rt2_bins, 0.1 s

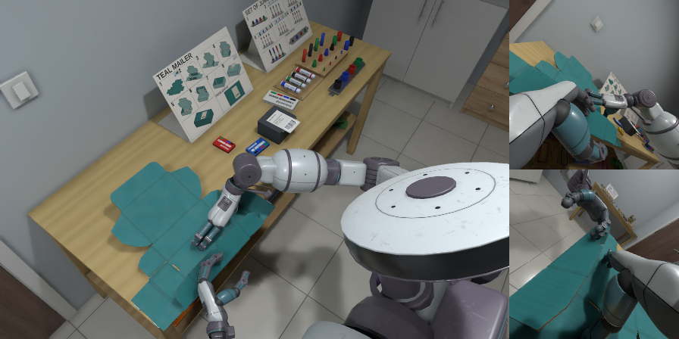R 628 -99 776, 24 2 -97, -4 100 1, 119, tips 21 -45 129, 29 161 130, 6 160 131. L 482 8 834, 9 -99 -12, -99 -8 -9, 75, tips 21 -10 153, 29 -105 154, 7 -105 154. Base. Camera 155 358 1920, 36 -50 -79, -80 -61 2

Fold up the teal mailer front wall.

0 128 128 128 128 128 128 0 128 128 128 129 128 128 128 128 128 124 136 130 125 128 128 92 128 128 128 128 128 128 128 128 128 128 128 128
